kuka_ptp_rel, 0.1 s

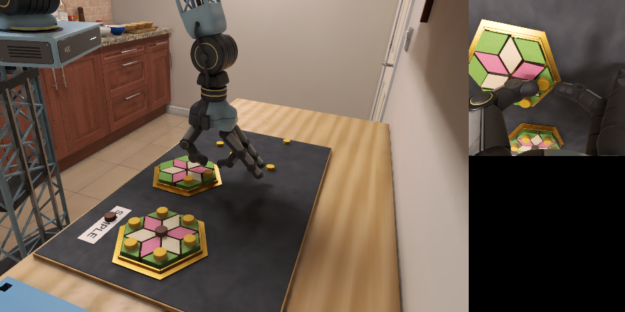R joints 29 46 2 113 -4 21 -9, 591 -278 60, 1 0 -100, 97 -26 1, 23, tips 0 -25 158, 30 119 162, 0 22 160, -30 124 158. Torso joints 671. Camera 610 -1038 478, 4 89 -46, 100 -2 5

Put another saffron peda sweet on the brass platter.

PTP_REL {A1 -2.47, A2 0.15, A3 -0.22, A4 -1.25, A5 0.51, A6 1.08, A7 1.83}
GRIP(23.2)
